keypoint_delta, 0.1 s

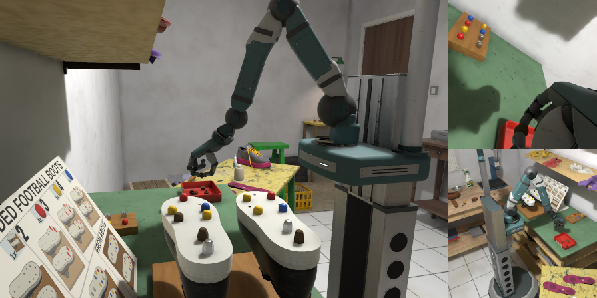R -73 305 1063, 0 100 0, -98 0 20, 4, tips 18 33 107, 18 60 109, 6 45 63. Base. Camera 409, 0 19 98, 100 -1 0

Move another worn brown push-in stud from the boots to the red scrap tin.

R493521553495500502505500504t503522485i505476482m500500500 B500500500
